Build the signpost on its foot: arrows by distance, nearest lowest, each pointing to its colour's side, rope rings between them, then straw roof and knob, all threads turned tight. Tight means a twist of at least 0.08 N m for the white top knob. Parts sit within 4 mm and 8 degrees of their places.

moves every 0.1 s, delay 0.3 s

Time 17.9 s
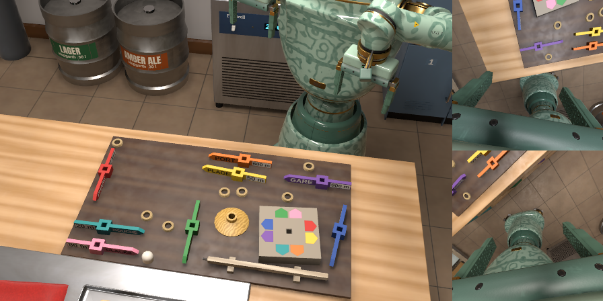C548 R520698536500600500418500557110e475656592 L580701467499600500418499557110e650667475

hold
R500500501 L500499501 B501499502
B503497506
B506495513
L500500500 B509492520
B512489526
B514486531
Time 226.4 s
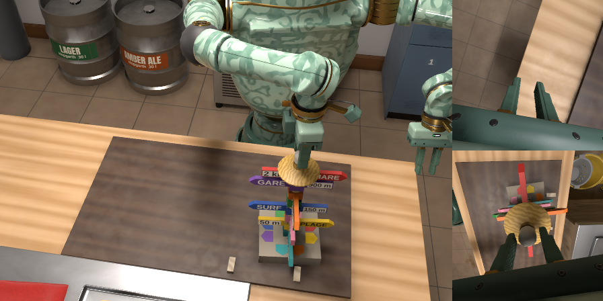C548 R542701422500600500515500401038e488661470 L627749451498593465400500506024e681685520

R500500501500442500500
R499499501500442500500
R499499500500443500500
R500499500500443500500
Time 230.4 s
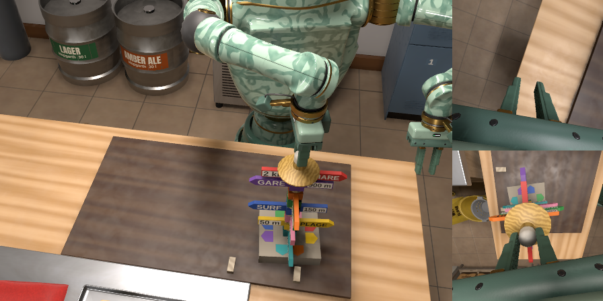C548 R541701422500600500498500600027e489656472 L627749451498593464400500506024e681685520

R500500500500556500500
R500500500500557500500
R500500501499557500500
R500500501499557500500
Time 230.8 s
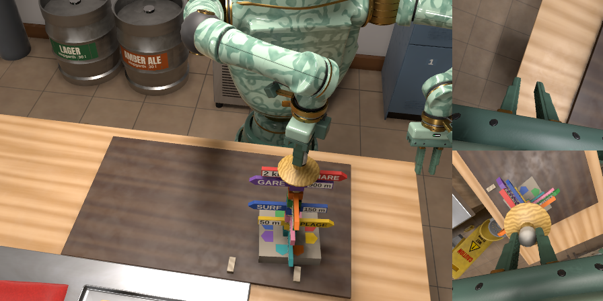C548 R542701422500600500562500578027e489656472 L627749451498593465400500506024e681685520

R500500500500557499500
R500500500500557499500
R500500500500557500500e500507497
R500500501500557500500
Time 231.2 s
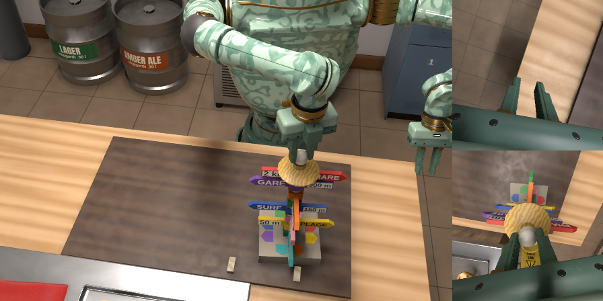C548 R542701422500600500600500504027e489658471 L627749451498593464400500506024e681685520

R500500501500557500500
R500500500500554500500
R500500500500541500500
R500500501500527500500
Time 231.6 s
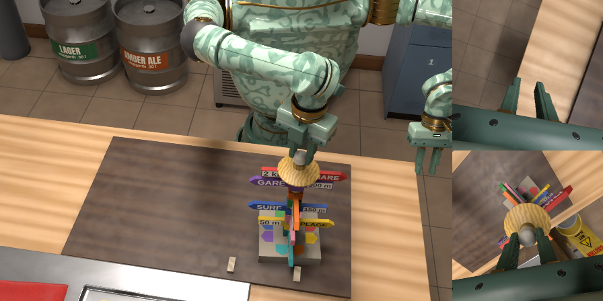C548 R542701422500600500569500427027e488660470 L627749451498593465400500506024e681685520

R499500501499521500500
R499500500500519500500
R500500500500518500500
R500500500500521500500
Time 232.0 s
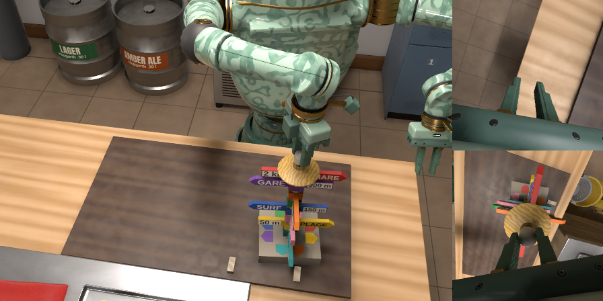C548 R542701422500600500526500404027e488661470 L627749451498593464400500506024e681685520

R500500501500535500500
R500500501499549499500
R500500500499555500500
R500500500500556500500
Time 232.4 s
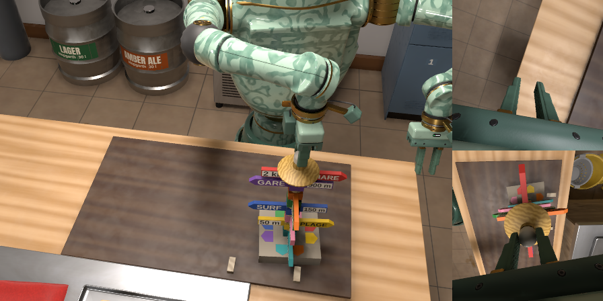C548 R542701422500600500488500401027e489662469 L627749451498593465400500506024e681685520

R500500500500550500500
R499500500499540500511
R499500501500524499500
hold
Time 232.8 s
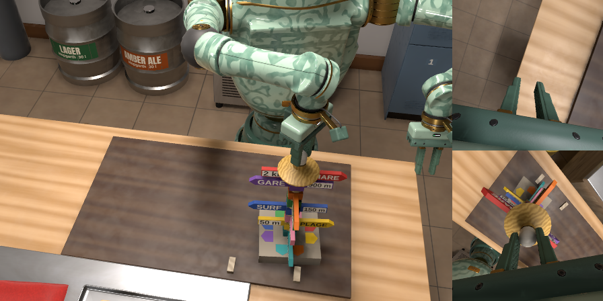C548 R542701422500600500426500433027e489663469 L627749451498593465400500506024e681685520

R500500500500501500500
hold
R500499501
hold
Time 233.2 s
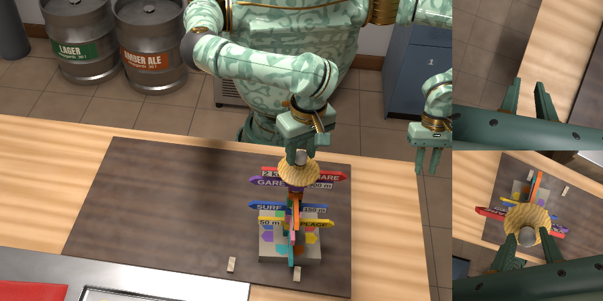C548 R541701422500600500409500458038e488664468 L627749451498593465400500506024e681685520

hold
hold
R500499501500483500500
R500499501500465500500
R500499501500454500500
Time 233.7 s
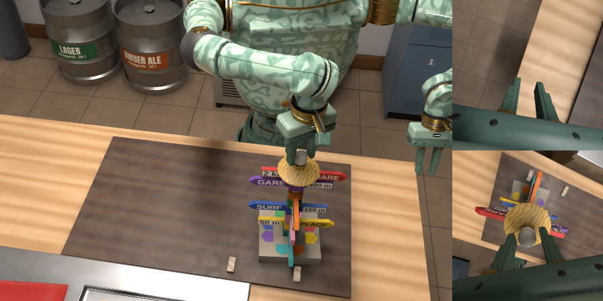C548 R541701422500600500410500457038e488664469 L627749451498593464400500506024e681685520

R500499500500447500500
R500499500500443500500
R500499501500443500500
R500500501500443500500
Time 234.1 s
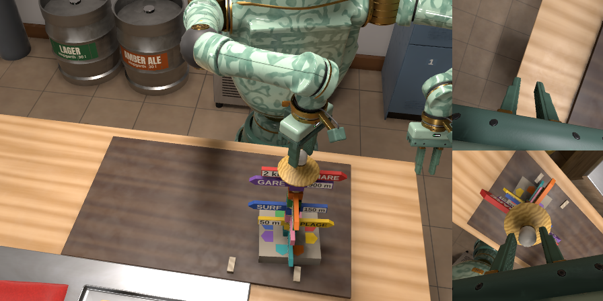C548 R542701422500600500444500417038e488662469 L627749451498593464400500506024e681685520

R500500501499443500500
R500499501499443500500
R500499501500443500500
R500499501500443501500e501498501
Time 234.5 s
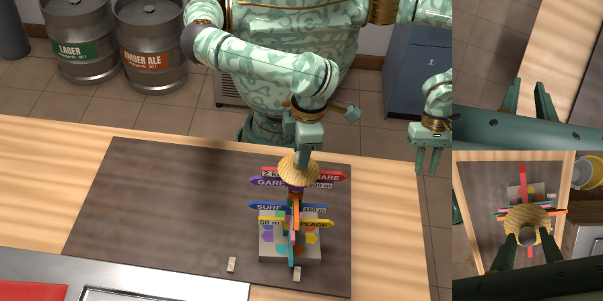C548 R542701422500600500516500401038e488660470 L627749451498593464400500506024e681685520

R500499500500443501500
R499500500500443500500
R499499501500443500500
R499499501500443500500
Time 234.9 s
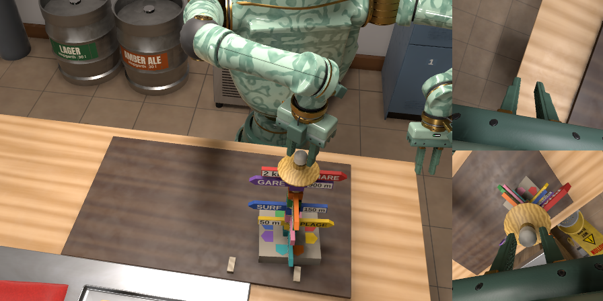C548 R542701422500600500585500448038e488659471 L627749451498593464400500506024e681685520

R500500500500443500500
R500500500500443500500
R500499501500443500500
R500499501500443500500
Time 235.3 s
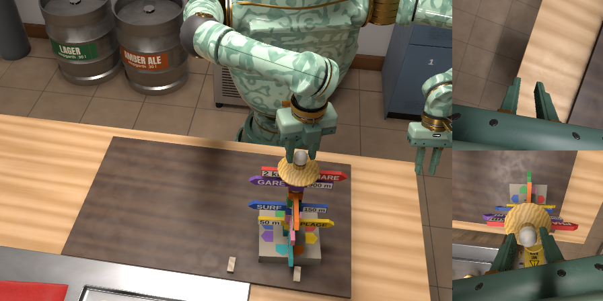C548 R541701422500600500592500540038e489657471 L627749451498593465400500506024e681685520

R499499500500443500500
R499500500500443500500
R500499500500443500500
R500499501500443501500
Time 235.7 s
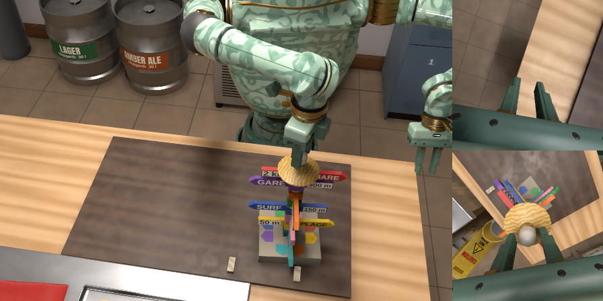C548 R542701422500600500529500596038e489656472 L627749451498593464400500506024e681685520

R500499501500443501500
R500500500500443500500
R500500500500444500500
R499500501500450500500
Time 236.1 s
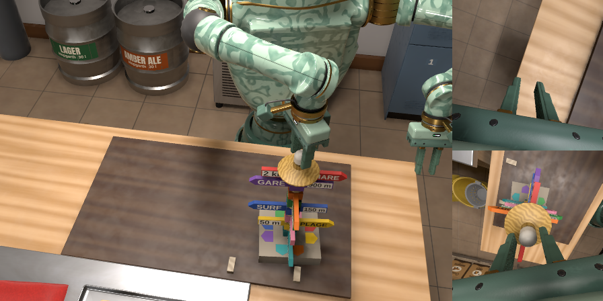C548 R541701422500600500456500590038e489655472 L627749451498593465400500506024e681685520

R500499501500459500500
R500499500500476500500
hold
hold
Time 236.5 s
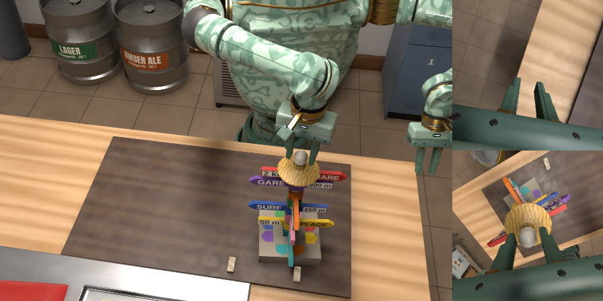C548 R541701422500600500405500530038e489654473 L627749451498593465400500506024e681685520

hold
R500499501500500500484
hold
hold
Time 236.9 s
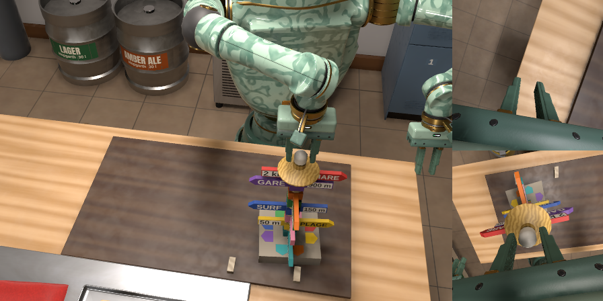C548 R541701422500600500400500509038e489654473 L627749451498593465400500506024e681685520

hold
R500500501500509500500
R500500501500525500494
R500500501500540500500
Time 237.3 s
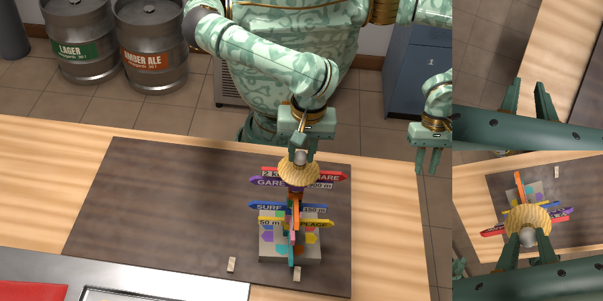C548 R542701422500600500400500509027e489654473 L627749451498593465400500506024e681685520

R500500501500550500500
R499500501500555500500
R499500501500557499500e498505496
R500500501500557499500
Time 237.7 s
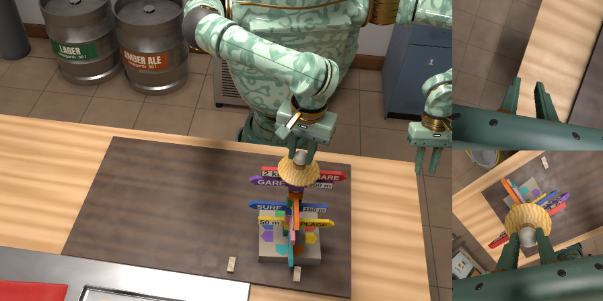C548 R542701422500600500414500551027e490654473 L627749451498593464400500506024e681685520

R500500500500557500500
R500500500500557500500
R500500501499557500500
R500500501499548500500
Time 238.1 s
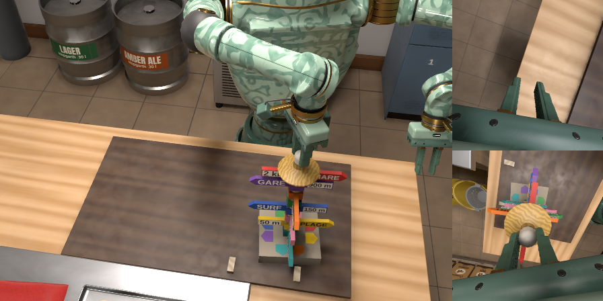C548 R541701422500600500481500598027e489655472 L627749451498593465400500506024e680685520

R500500500499533500500
R500500500500523500500
R500500500500520500500
R500500500499519500500
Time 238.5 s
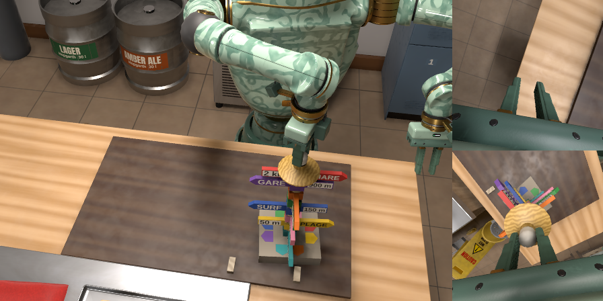C548 R542701422500600500554500584027e489656472 L627749451498593465400500506024e680685520

R500500501499518500500
R499500501500527500500
R499500500500543500500
R500500500500553500500
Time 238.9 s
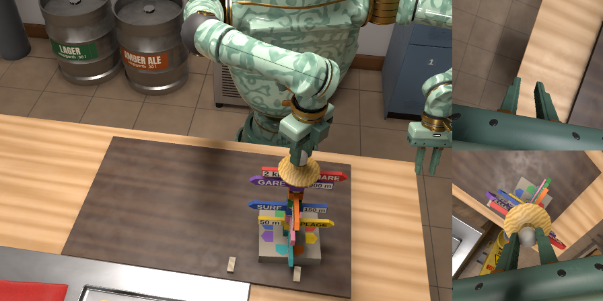C548 R542701422500600500576500565027e489657471 L627749451498593464400500506024e680685520

R500500500500556500500
R500500501499548500500
R500500501499533500500
R500500500500523500500
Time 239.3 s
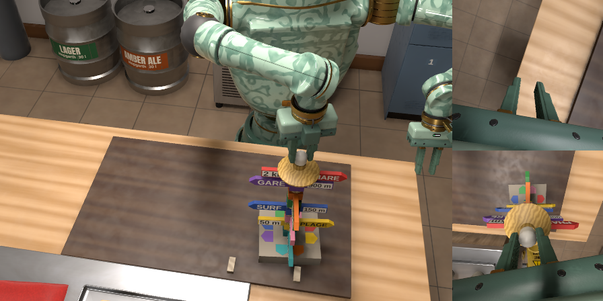C548 R542701422500600500600500505027e489657471 L627749451498593464400500506024e680685520

R500500500500520500500
R500500500500519500500
R500500501500518499500
R500500501500527499500e497506498
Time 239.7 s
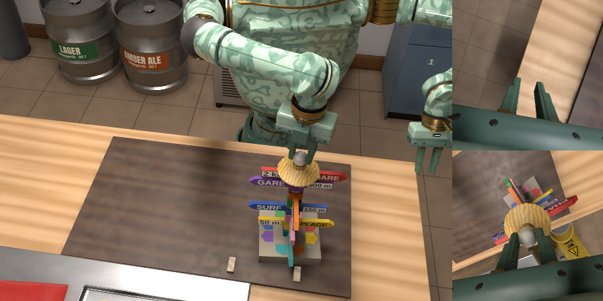C548 R542701422500600500589500454027e489658471 L627749451498593464400500506024e680685520

R499500500500543500500
R500500500500553500500
R500500500499556500500
R500500500499548500500
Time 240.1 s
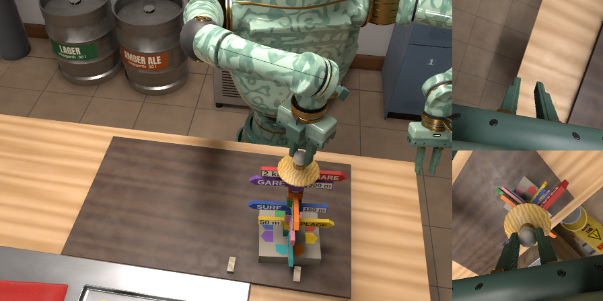C548 R542701422500600500568500427027e488659470 L627749451498593464400500506024e681685520

R500500500500534500500
R500500500500523500500
R500500500499519500500
R499500501499519500500
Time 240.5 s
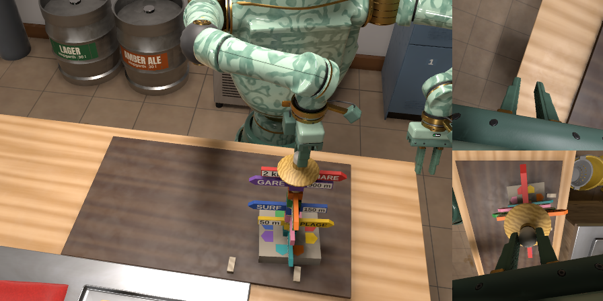C548 R542701422500600500500500400027e488661470 L627749451498593464400500506024e681685520

R499500501500519500500
R500500500500527500500
R500500500500542500500
R500500500499549500500
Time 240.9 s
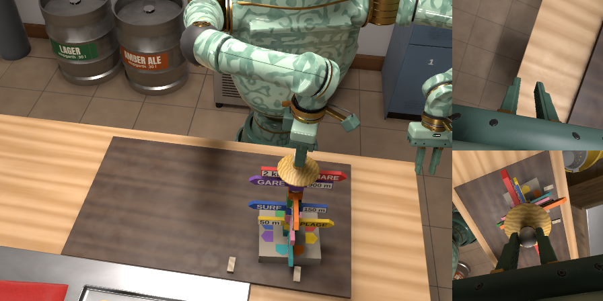C548 R542701422500600500470500405027e488662469 L627749451498593464400500506024e681685520

R499500500499546500500
R499500500500533499511
R500500501500515500500
hold
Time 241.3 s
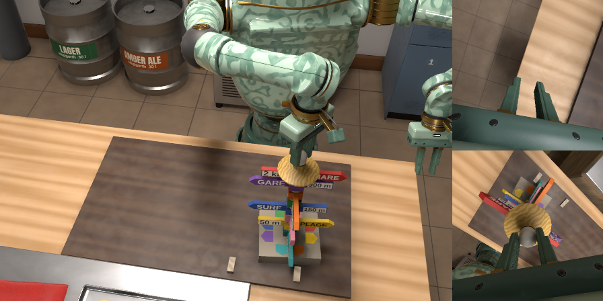C548 R542701422500600500421500439027e489663469 L627749451498593465400500506024e681685520

R500499501
hold
hold
R500499500500483500500
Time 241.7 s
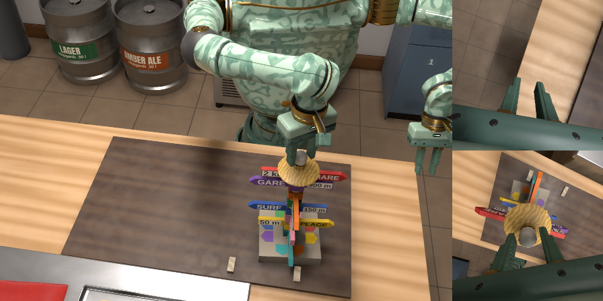C548 R542701422500600500410500457038e488664469 L627749451498593464400500506024e681685520

R500499501500465500500
R500499501500453500500
R500499500500447500500
R500499501500444500500
R500499501500442500500e500498500
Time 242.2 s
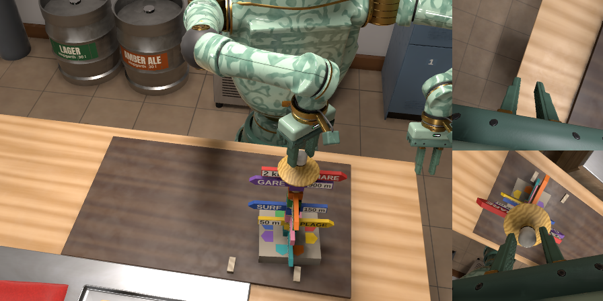C548 R542701422500600500423500436038e488663469 L627749451498593465400500506024e681685520

R500499501500442500500
R500500501500442500500
R500500500500443500500
R499499500500443500500
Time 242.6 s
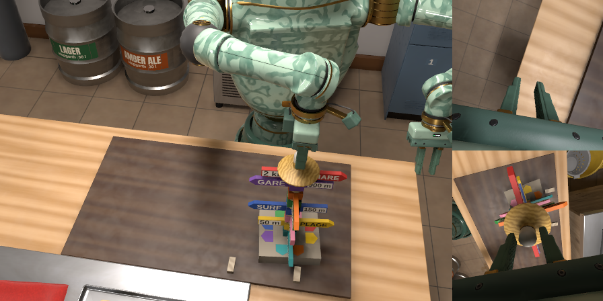C548 R542701422500600500496500400038e488661470 L627749451498593464400500506024e681685520

R500499501500442500500
R500500501500442500500
R500499501499442500500
R499499501499443500500
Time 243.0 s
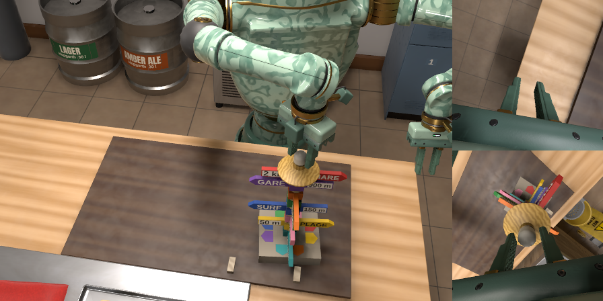C548 R542701422500600500573500432038e488659470 L627749451498593465400500506024e681685520

R499499501500443501500
R500500500500443501500
R500499500500442500500
R499499500500442500500
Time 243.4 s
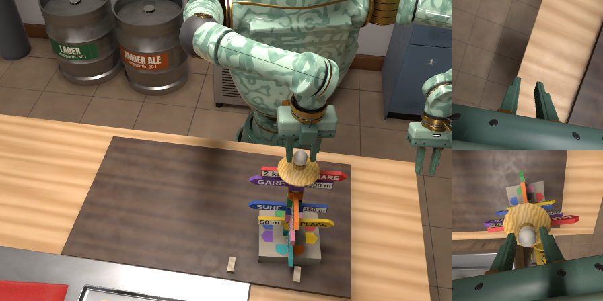C548 R542701422500600499599500512038e488658471 L627749451498593465400500506024e681685520

R499499500500443500500
R500500501500444500500
R500500501500450500500
R500499500500459501500
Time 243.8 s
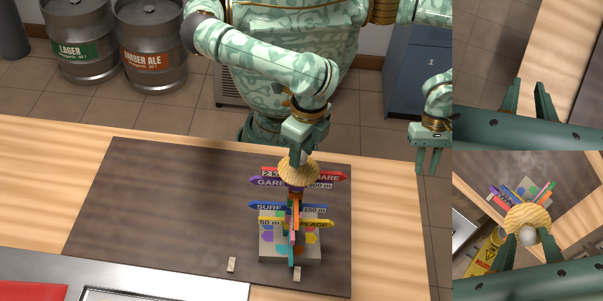C548 R541701422500600499555500583038e489656472 L627749451498593465400500506024e681685520

R500499500500476501500
R500499501500491500500
hold
hold
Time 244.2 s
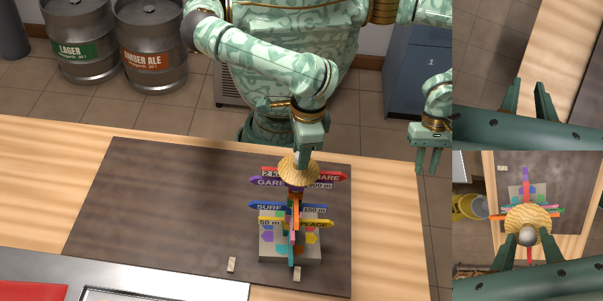C548 R542701422500600499480500598038e489655472 L627749451498593465400500506024e681685520

R499499500500501500484
hold
hold
R500500501
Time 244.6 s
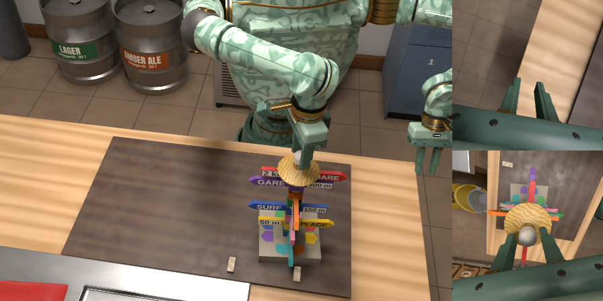C548 R541701422500600500477500597038e489655472 L627749451498593465400500506024e681685520

R500500501500502500500
R500500501500515500494
R500500500500529500500
R500500500500540500500
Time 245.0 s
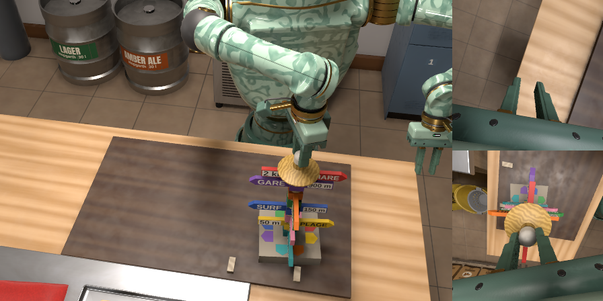C548 R541701422500600500478500598027e489655472 L627749451498593464400500506024e681685520

R500500501500546500500
R500500501500549499500e498505497
R500500501499550499500
R500500501500550500500
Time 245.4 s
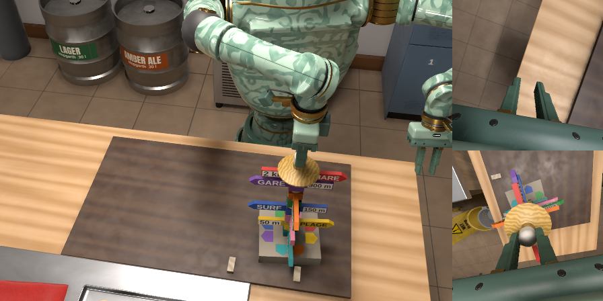C548 R541701422500600500524500597027e489655472 L627749451498593464400500506024e681685520

R500500501500550500500
R500500500500550500500
R500500500500549499500
R500500501499543499500
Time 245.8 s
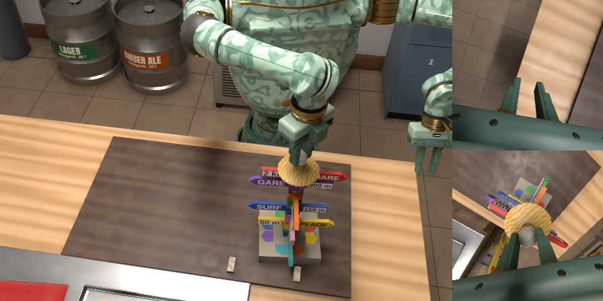C548 R542701422500600500588500547027e489657471 L627749451498593465400500506024e680685520

R500500501499537500500
R500500500500534500500
R500500500500533500500
R500500500500534500500
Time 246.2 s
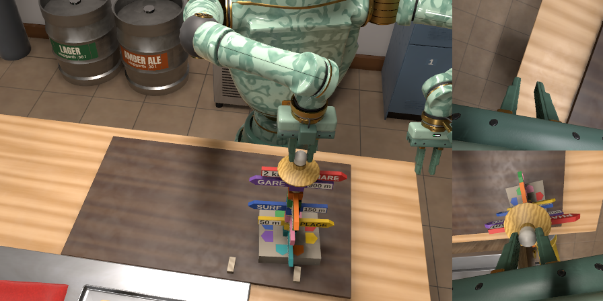C548 R541701422500600499599500483027e488658471 L627749451498593465400500506024e680685520

R500500500500534499500
R500500500500533499500
R500500501500533500500
R500500501499534500500
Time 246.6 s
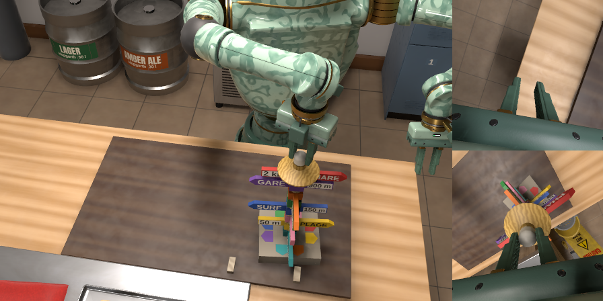C548 R542701422500600500578500437027e489659471 L627749451498593464400500506024e680685520

R500500500499532500500e499505498
R500499500500488500500
hold
R500499501500490500500
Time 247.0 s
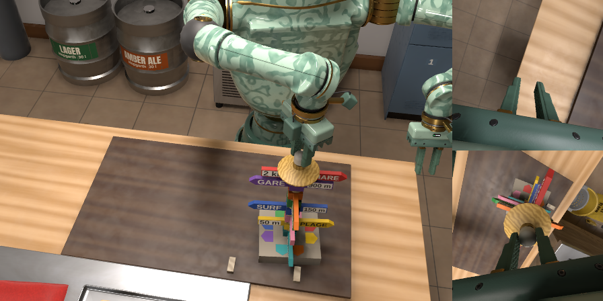C548 R542701422499600500544500410027e488659470 L627749451498593464400500506024e680685520

hold
hold
R500500501500503500500
R500500501500506500500
R499500501500508500500
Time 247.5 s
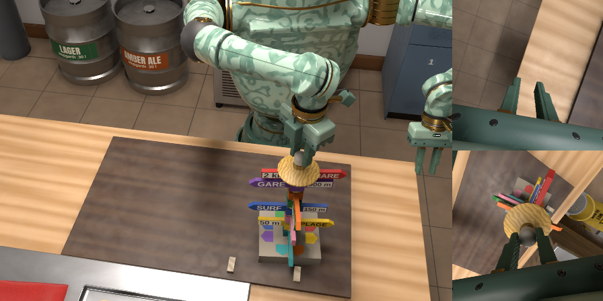C548 R542701422500600500558500418027e489660470 L627749451498593464400500506024e681685520

R499500500500508500500
R500500500500508500500
R500500501500508500500
hold
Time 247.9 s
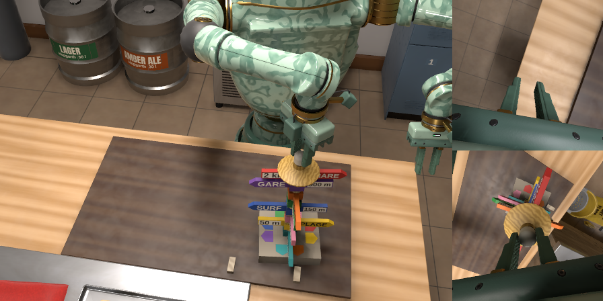C548 R542701422500600500550500413027e488660470 L627749451498593464400500506024e681685520

hold
hold
R500500500500504500500
R500501500500508500500
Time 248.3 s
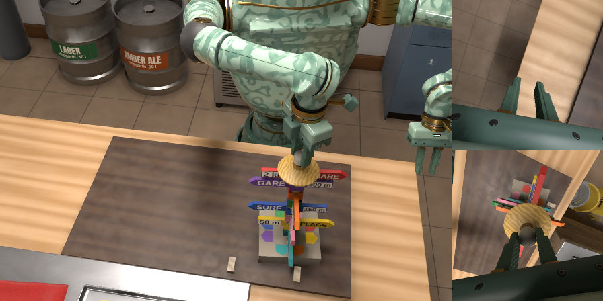C548 R542701422500600500543500410027e488660470 L627749451498593465400500506024e681685520

R500501500500509500500
R500501501500508500500
R500501501500508500500
R500501500500508500500
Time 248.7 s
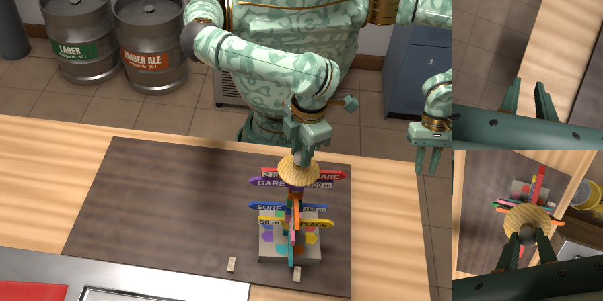C548 R542701422500600500538500407027e488660470 L627749451498593464400500506024e681685520

R500501500500506500500
hold
hold
R500500500500500500500
